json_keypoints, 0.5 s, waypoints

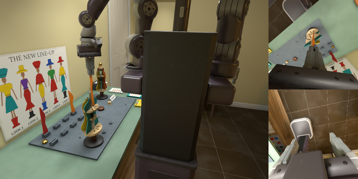R 303 -280 350, 0 0 -100, 0 -100 0, 94. L -61 378 429, 1 0 -100, -70 71 0, 3. Base. Camera -712 -6 621, 90 24 -35, 26 -96 2
{"right": {"points": [303.1, -279.7, 470.2, 303.0, -222.6, 350.2, 303.0, -336.6, 350.2]}, "left": {"points": [-61.5, 378.1, 549.0, -69.0, 386.2, 428.9, -52.7, 369.6, 429.0]}, "base": [0.0, 0.0, 0.000]}

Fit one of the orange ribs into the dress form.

{"right": {"points": [303.1, -279.4, 470.3, 302.9, -222.4, 350.3, 302.9, -336.4, 350.3]}, "left": {"points": [-66.0, 377.0, 453.1, -72.6, 385.0, 333.1, -58.6, 370.5, 333.0]}}
